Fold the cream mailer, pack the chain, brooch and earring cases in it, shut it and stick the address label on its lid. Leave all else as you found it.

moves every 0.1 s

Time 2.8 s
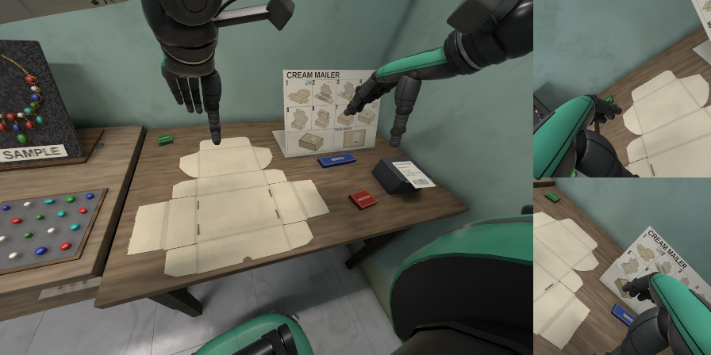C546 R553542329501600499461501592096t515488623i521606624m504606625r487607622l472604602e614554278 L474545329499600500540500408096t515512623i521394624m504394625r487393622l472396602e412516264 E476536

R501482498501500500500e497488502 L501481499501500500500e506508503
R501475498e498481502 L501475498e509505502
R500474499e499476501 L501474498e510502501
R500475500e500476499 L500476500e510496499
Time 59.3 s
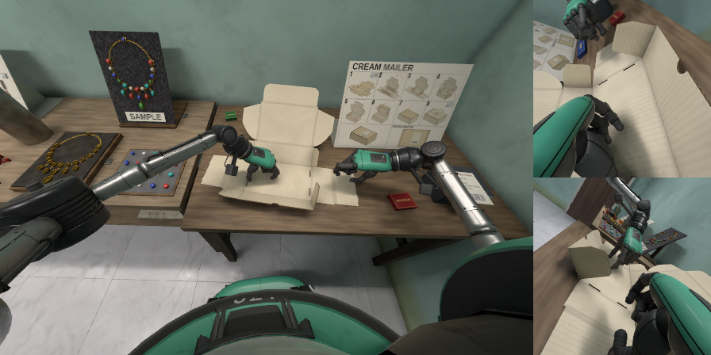C554 R563619334462592508410461518022t515523604i516578608m506544574r490540566l479539560e604584247 L498627341501600501400501491049t514505623i515425622m506456568r490459560l479459555e417568282 E493549

R504489501t501495502 Lt501485502i500494502m500500497l500500498
R519501499500500500500 Lt501486502i500491502
R529514497500500499500t500499500 Lt501488502i500489502
R527526497e503497499 Lt501483502i500493502m500500501r500500501l500500501
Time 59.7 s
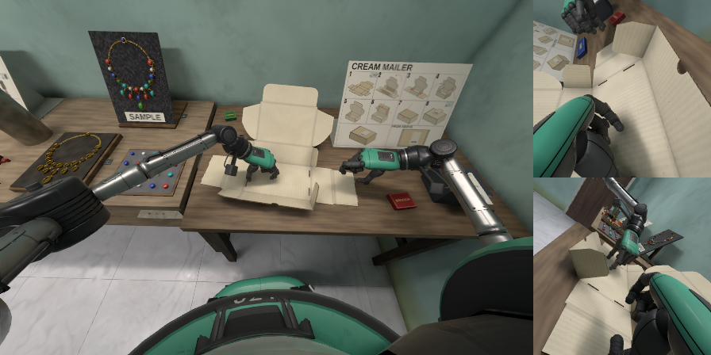C554 R568618333461592509410460518029t516517607i516578608m506544574r490540566l479539560e606583246 L498627341501600501400501491049t514505623i515426622m506456565r490459558l478459553e417568282 E493549

R518530499 Lt502477501i501499501r500499500
R503524502 Lt501474501i501502501m500499500r500499499l500500499
R489514504 Lm500499498l500499498
R483500505500500500500 Lt502476501i501499501r499499498
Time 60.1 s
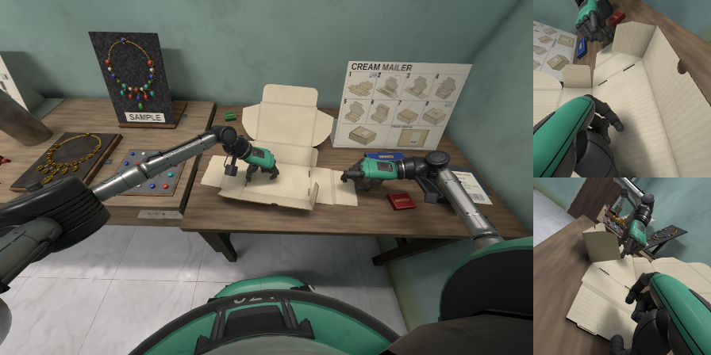C554 R571627332461592508410460518029t516516607i516578608m506544574r490540566l479539560e604584247 L497628341501600501400501491050t514506623i515426622m506455565r490458558l478459553e417568282 E493549

R481490504500500501500 Lt502480502i501496502m500500498
R481482504500500503500 Lt501483502i500493502
R482480505500500505500 Lt501486502i500491502m500500501
R489486504 Lt501487501i500490502r500501501l501501501
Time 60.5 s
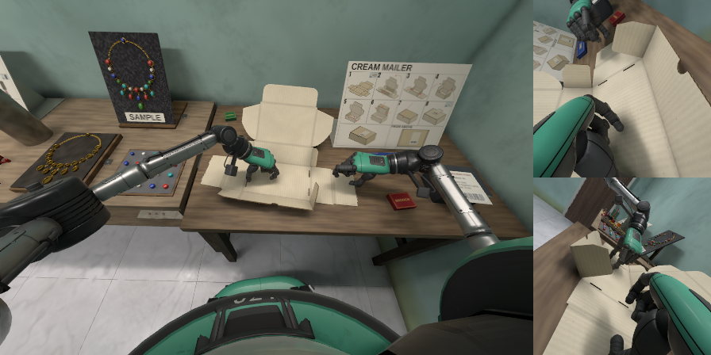C554 R561620334458590509411457518029t516516607i516578608m506544574r490540566l479539560e603585247 L497628341501600501400501491050t514506623i515426622m506455563r489457556l478458551e417568282 E493549

Lt501488501i500488502m500501503r500501503l501501502
Lt501489501m500501504r500501504l501501503
Lt501490502i500487502m500501504l501501503
Lm500500504r500501503l500501503
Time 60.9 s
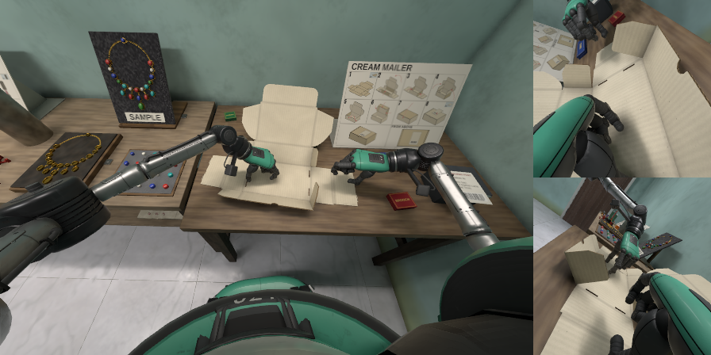C554 R560619334457590509412456518029t516516607i516578608m506544574r490540566l479539560e603585247 L497628341501600501400501491049t514505623i515426622m506456568r490458560l479460555e417568282 E493549

Lt501491501
Lm500500502r500501502l500500502
R502501502 Li500486502m500500502r500500502
Ll501500501
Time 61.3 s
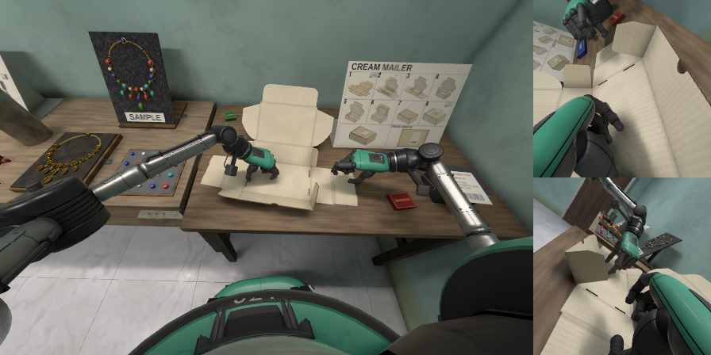C554 R561619334457590509412456518029t516516607i516578608m506544574r490540566l479539560e603585247 L497628341501600501400501491049t514505623i515426622m506456571r490459563l478460557e417568282 E493549

hold
Lm500500501
Lr500500501l500500501
R507504501499500496500
R518507499498500488500
R525511497496500483500
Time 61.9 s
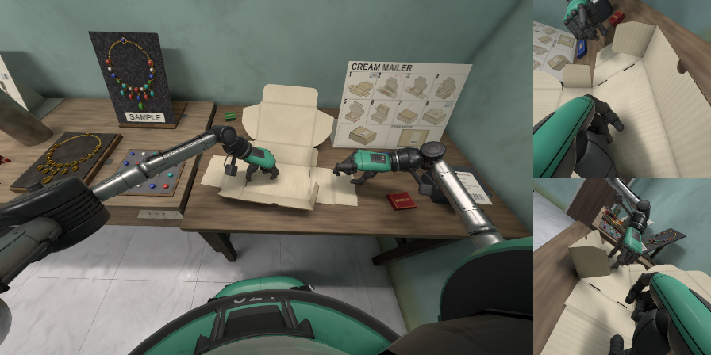C554 R564620334464593508409464518029t516516607i516578608m506544574r490540566l479539560e605583247 L497628341501600501400501491049t514505623i515426622m506456572r490459565l478460559e417568282 E493549

R526515497496500482500
R521519499497499485500
R511523500498499492500
R504522501
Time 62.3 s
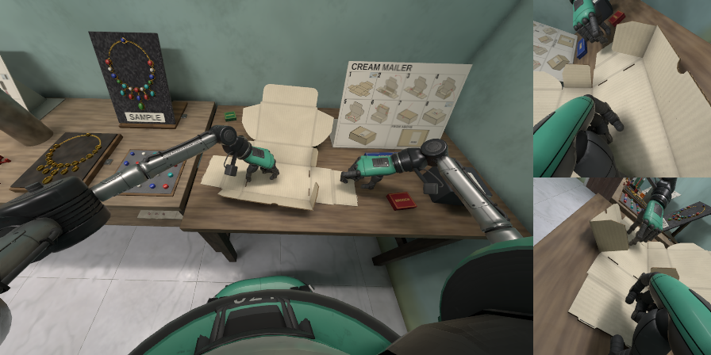C554 R573628332484599503403483519029t516516607i516578608m506544574r490540566l479539560e608579248 L497628341501600501400501491049t514505623i515426622m506456572r490459565l478460559e417568282 E493549

R501517501
R501509502
hold
R501503501
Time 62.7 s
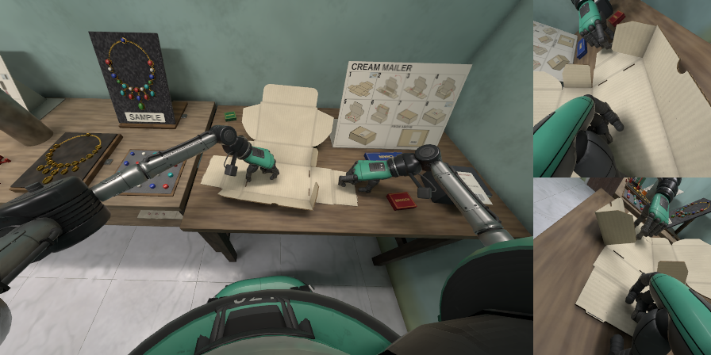C554 R573632332484599503403484519029t516517607i516578608m506544574r490540566l479539560e607580248 L497628341501600501400501491049t514505623i515426622m506456572r490459565l478460559e417568282 E493549

hold
hold
R496503502t500499501
R492503503
R489503503
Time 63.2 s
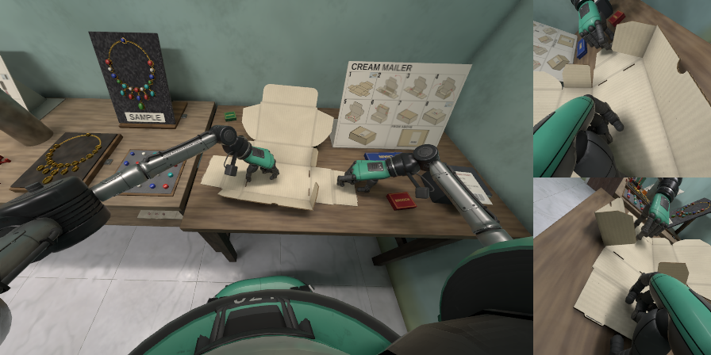C554 R572632332485599503403484518030t516516607i516578608m506544574r490540566l479539560e607581248 L497628341501600501400501491049t514505623i515426622m506456572r490459565l478460559e417568282 E493549

R488503503t500499500
R488503503
R487504503
R489504502t500503499
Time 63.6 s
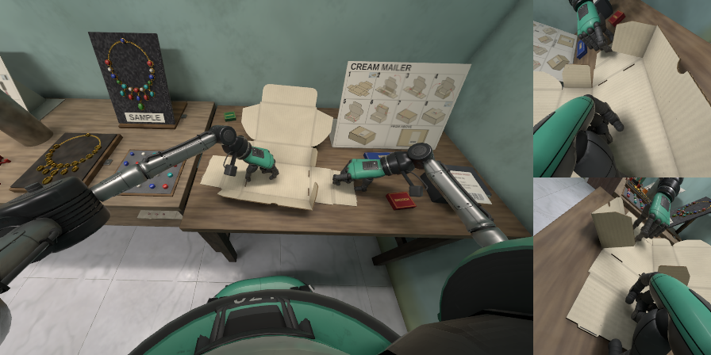C554 R568631333486599504403485519035t516511608i516578608m506544574r490540566l479539560e606581249 L497628342501600501400501491049t514506623i515426622m506456572r490459565l478460559e416568282 E493549

Rt500505499
Rt500507498
Rt500508498
Rt499509497
R492505501t499510497
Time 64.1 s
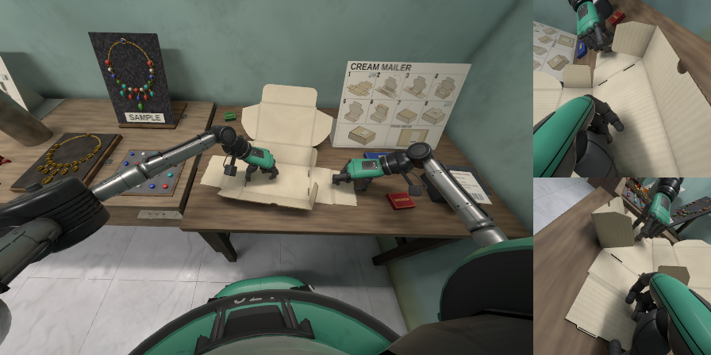C554 R568631333486599504403485519034t517511608i516578608m506544574r490540566l479539560e606581249 L497628342501600501400501491050t514506623i515426622m506456572r490459565l478460559e416569282 E493549

R493505501t499511497
R492502501500500505500t499511496
R492499501501500508500t499511496
R491496501501500510500t499511495
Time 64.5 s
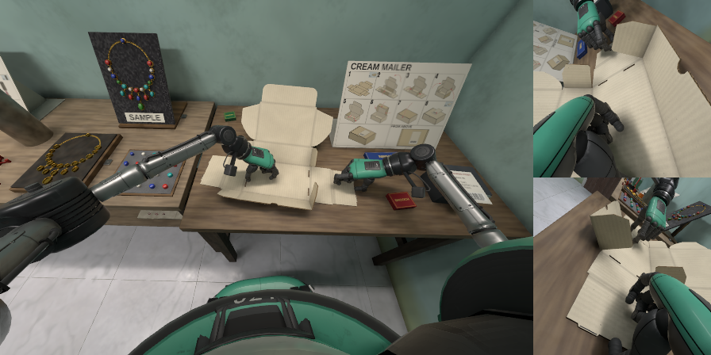C554 R569631333482598504404481519033t516513609i516578608m506544574r490540566l479539560e606582248 L497628341501600501400501491050t514506623i515426621m506456572r490459565l478460559e416568282 E493549

R491493501501500511500t499511494
R490490501502499512500t499512494
R489489502502499511500t499512493
R488488502501499509500
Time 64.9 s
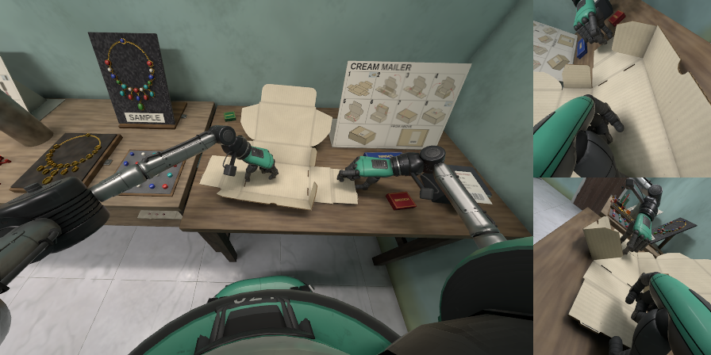C554 R568626333468594507407467518030t516516608i516578608m506544574r490540566l479539560e604583247 L496628342501600501400501491050t514507623i515428621m506456572r490459565l478460559e416568282 E493549

R487487502t499510493
R488492502
R491500501499500502500t499503497
Rt499499499
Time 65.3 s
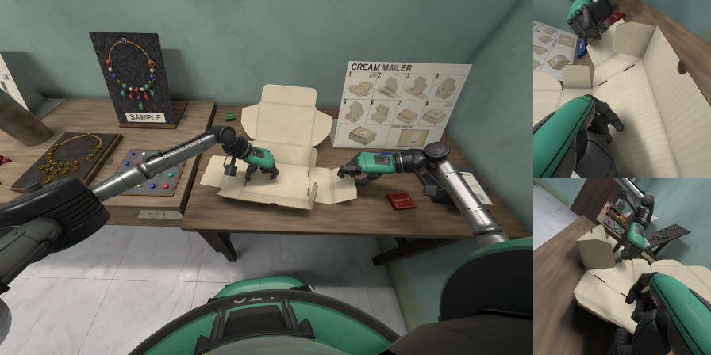C554 R567622333465593508409464518020t515525602i516578608m506544574r490540566l479539560e605583247 L497628342501600501400501491050t514507623i515426621m506456572r490459565l478460559e416569282 E493549

hold
Rt500496501
Rt500494502
R501500502t500493502
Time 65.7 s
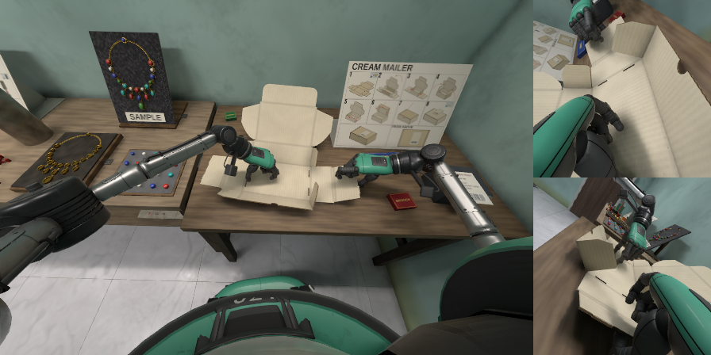C554 R565623333464593507409463518024t515522604i516578608m506544574r490540566l479539560e605583247 L497628341501600501400501491050t514506623i515426622m506456572r490459565l478460559e417568282 E493549

R497497503500500502500t500493502
R491493504501499503500t501494501
R487488505501499503500
R486485504500500502500
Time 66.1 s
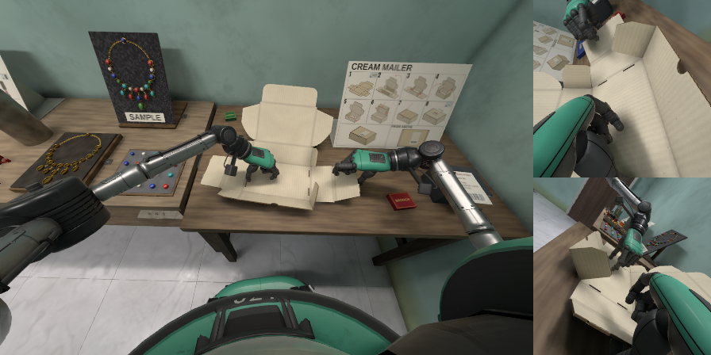C554 R561618334461592508410460517031t516515607i516578608m506544574r490540566l479539560e604584248 L497628341501600501400501491050t514506623i515425622m506456572r490459565l478460559e417568282 E493549

R491487503
R499491502
R514502500t500500499
R527514498499500499500e506494497
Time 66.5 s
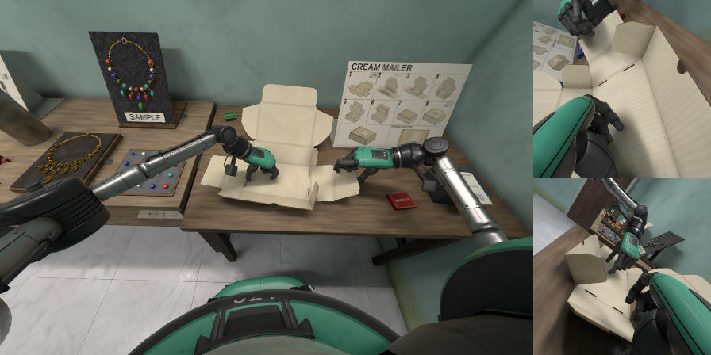C554 R563617334460592508410460517031t516515607i516578608m506544574r490540566l479539560e605583247 L497628341501600501400501491050t514506623i515425622m506456572r490459565l478460559e417568282 E493549

R528526498
R520530499t500500499
R503525501t500501499
R490515503t500501500
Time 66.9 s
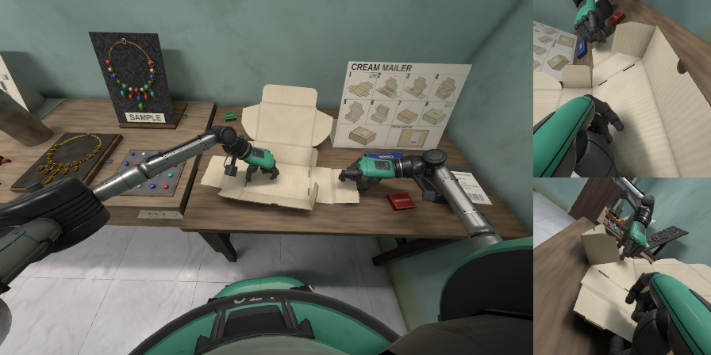C554 R568627333461592507410460517030t516516607i516578608m506544574r490540566l479539560e604584248 L497628341501600501400501491050t514506623i515425622m506456572r490459565l478460559e417568282 E493549

R483501504500500500500
R481490505501500501500
R481481505501500503500
R482479504500500505500
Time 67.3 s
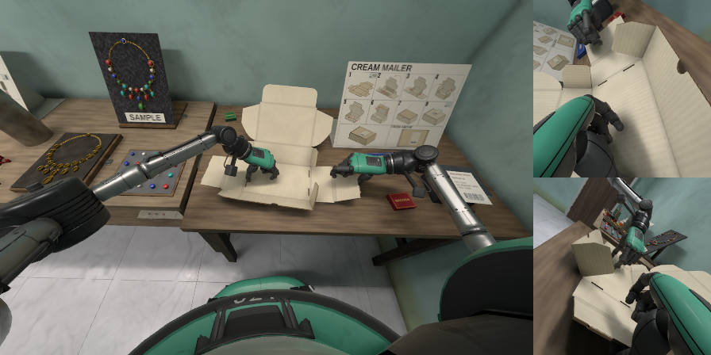C554 R560621334459591508411458517030t516516607i516578608m506544574r490540566l479539560e603585248 L497628341501600501400501491050t514506623i515425622m506456572r490459565l478460559e417568282 E493549

R489486503
R496496502
R500501502
hold
R501501502t499499500i500497500
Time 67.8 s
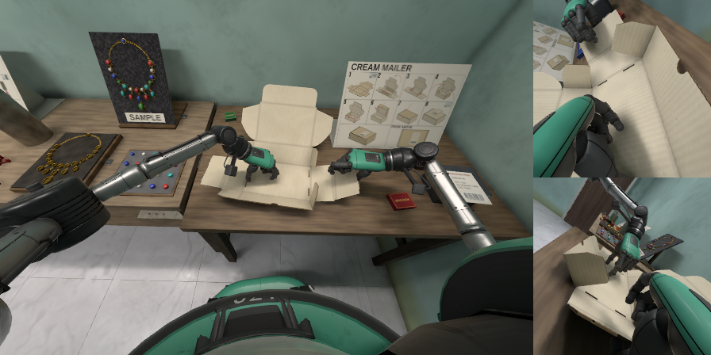C554 R558619334457590508412456517030t516516607i516578608m506544574r490540566l479539560e602585248 L497628341501600501400501491050t514506623i515425622m506456572r490459565l478460559e417568282 E493549

R502497501500500500500t500499500i501495500
R503492500500500499500i501495500
R503491500500500498500i501495500
R502491501i500495500
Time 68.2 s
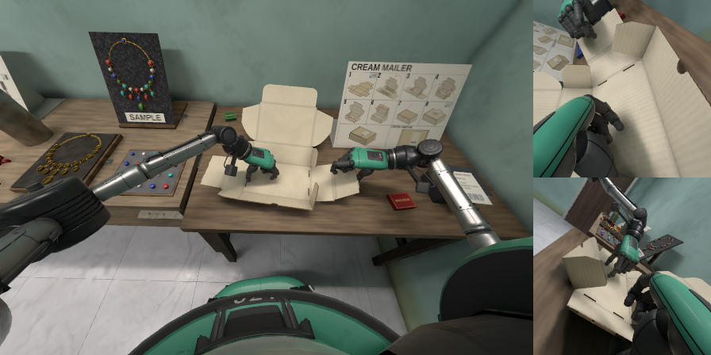C554 R559616334458590508411457517028t516515607i517572608m506544574r490540566l479539560e603584247 L497628341501600501400501491050t514506623i515425622m506456572r490459565l478460559e417568282 E493549

R501492502499500499500i500495500
R500492502499500498500i501495500
R499493502i501495500
R499494502499500499500i501495500
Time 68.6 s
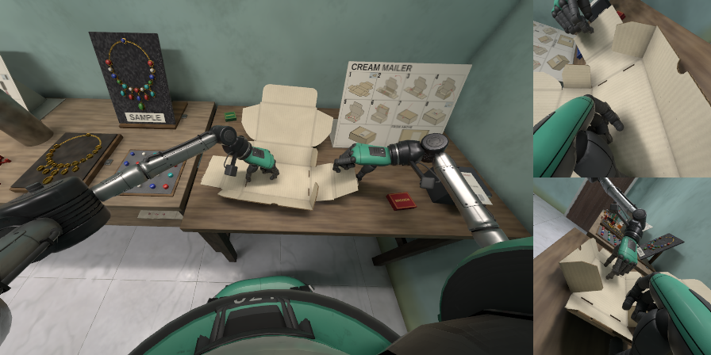C554 R558613334460591508410459517025t516515607i518566608m506544574r490540566l479539560e605583248 L497628341501600501400501491050t514506623i515425622m506456572r490459565l478460559e417568282 E493549

R498495503499500499500i500495500
R498496503500500498500i500495500
R499497502i500495500
R501499501499500499500i501495500
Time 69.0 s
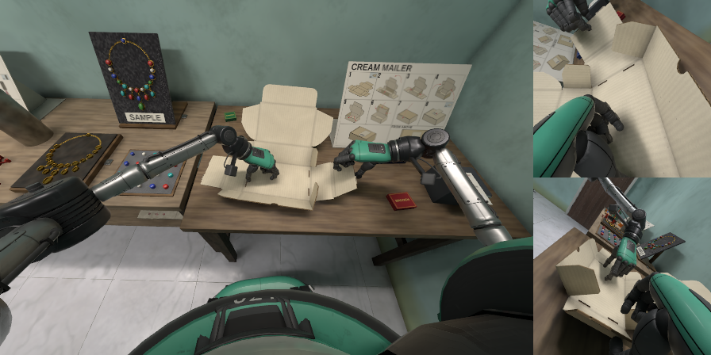C554 R557610334462592508409462517022t516515607i518559608m506543574r490540566l479539560e605582248 L497628341501600501400501491050t514506623i515425622m506456572r490459565l478460559e417568282 E493549

R503501501i501495500
R503502501i501495500
R503502501i500495499
R503502501t500503500i500499499r500500499
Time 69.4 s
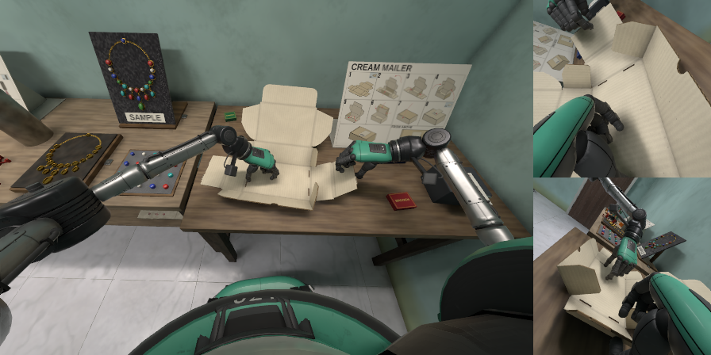C554 R558610334463593507409462517019t516515607i519553608m506543574r490540566l479539560e606582248 L497628341501600501400501491050t514506623i515425622m506456572r490459565l478460559e417568282 E493549

Rt500507499i500497497m500500497r500500497l500500498
R501501502500500499500t500510498i501495496l500500497
R495500503499500492500t500509498i501494496m500500497r500500497l501500497
R488499504497500485500t501507498i501493498m500500497r500500497l501501497
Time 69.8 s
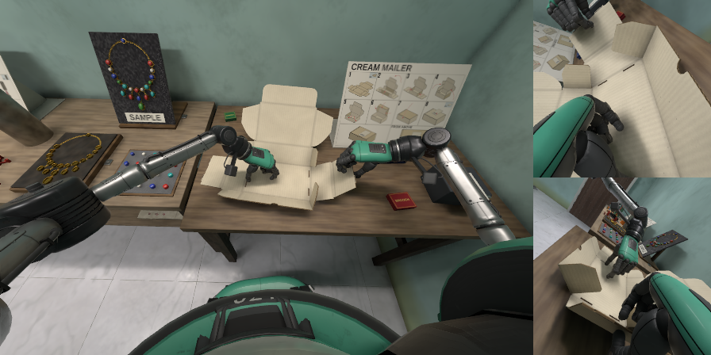C554 R558610334467594507407466517007t516524606i520548604m506543571r490540563l479539557e606581249 L497628341501600501400501491050t514506623i515425622m506456572r490459565l478460559e417568282 E493549

R483498504496500482500t501507498i501493499m500500497r500500497
R480496505496500481500t501508498i501493498m500500497r500500497l500500498
R476492506496500482500t501508498m500500497r500500497l500500498
R471490506496500483500m500500497r500501497l500500498
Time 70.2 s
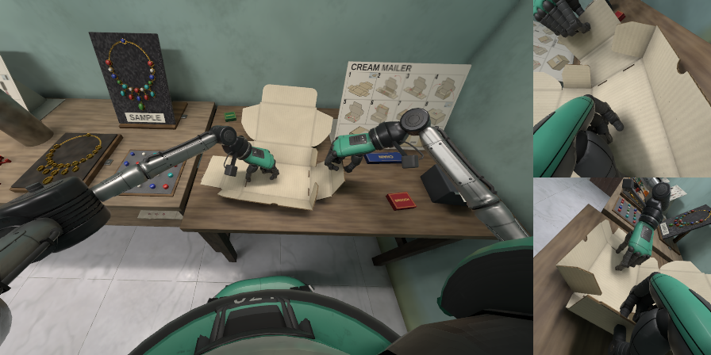C554 R551608335494600501402494518000t517530607i520545605m507544567r490541559l479540554e608576259 L497628342501600501400501491050t514506623i515425622m506456572r490459565l478460559e417569282 E493549

R468491506497501484500i502494495m500500497l500501498
R466494507497501485500m500500497r499501498
R465498507497500487500m500500497r499501498l500501499
R467501507497500489500
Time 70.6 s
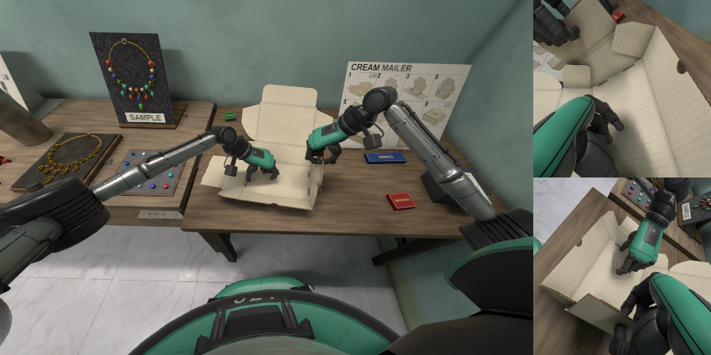C554 R538603337518598497403518519000t517531607i520545605m506545566r490542557l479541552e600575274 L497628341501600501400501491050t514506623i515425622m506456572r490459565l478460559e417569282 E493549

R479503505498500493500
hold
hold
hold
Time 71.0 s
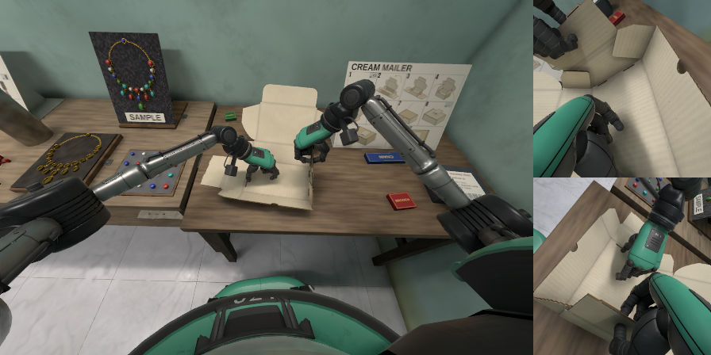C554 R533603338525597496405525518000t517531607i520546606m506545566r490542556l478541551e596576278 L497628341501600501400501491050t514506623i515425622m506456572r490459565l478460559e417568282 E493549

hold
R507500502501500506500t500502499i501496497m500500499
R515498501502500512500t500501500i500499500m500499500
R523498500503500516500t500499500i500501500m500499500
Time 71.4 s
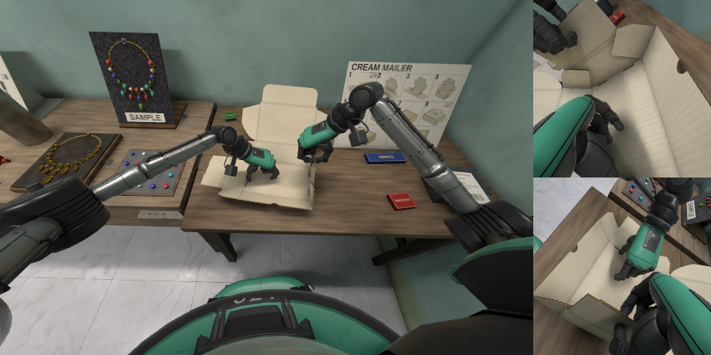C554 R535603338517599497403517519000t517531607i520546606m506546566r490542556l478541551e599576275 L497628341501600501400501491050t514506623i515425622m506456572r490459565l478460559e417568282 E493549

R526499500503500518500t500498500i500502500m500499500
R527501499503500520500t500497499m500500499
R527503499504500521500t499497499i499503501
R527506499504500521500t499492500i498513501m500500502r500500503l500499502
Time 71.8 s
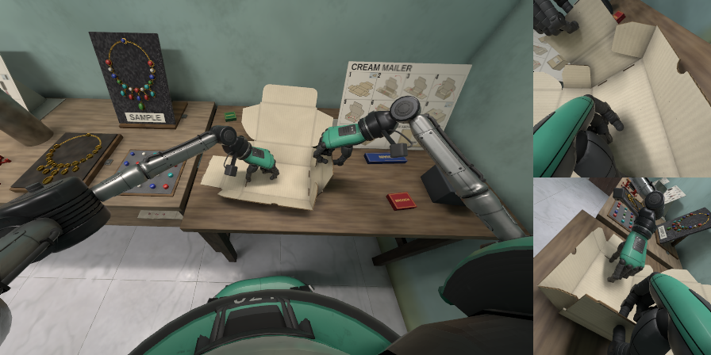C554 R544603337488599503402488519004t517528607i520548606m507545565r490542556l478541551e607576260 L497628341501600501400501491050t514506623i515425622m506456572r490459565l478460559e417568282 E493549

R526508499503500521500t499489500i497520501m500501504r500499504l501497503
R523510499503500520500t497487506i497523501m500499506r500497504l500498505
R521511499503500518500t498486512i497521504m500498504r500499505
R516510499502500514500t500489514i498514505m500499504r500500504l500500502
